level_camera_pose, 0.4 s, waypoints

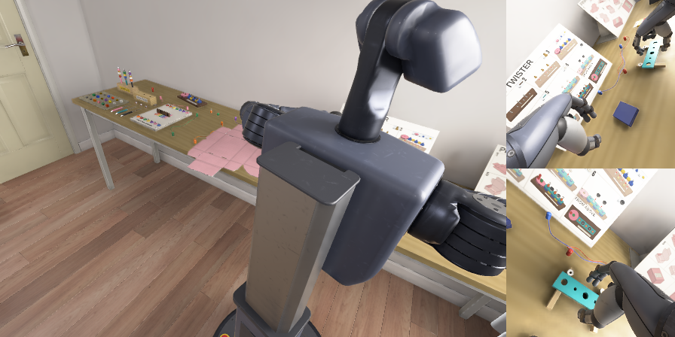R 695 690 701, 0 100 0, 55 0 84, 52, tips 14 13 125, 24 80 126, 6 81 125, -10 40 66, -21 39 60. L 441 590 903, 0 100 0, -93 0 -36, 30, tips 14 -24 124, 24 -69 125, 6 -70 125, -10 -40 66, -22 -39 59. Base. Camera 723, 5 59 81, 100 -8 0
R674673425500600500555500584052t500500500i500500500m500500500r500500500l500500500 L610648476500600500407500464030t500500500i500500500m500500500r500500500l500500500 B500500500

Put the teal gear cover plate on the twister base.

R674675425500600500555500584052l500500499 Lt500499500i500501500l501500500
